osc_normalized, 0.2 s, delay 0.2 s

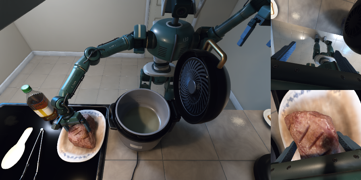R 547 -548 960, 28 27 -92, 0 -96 -29, 110. L 385 230 1436, 0 0 -100, 0 -100 0, 110. Camera 855 -252 1684, -65 3 -76, 0 100 3

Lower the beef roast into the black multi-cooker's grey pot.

[0.001, 0.001, -0.007, -0.020, 0.010, 0.009, -1.00, 0.000, 0.000, 0.000, 0.000, 0.000, 0.000, -1.00]
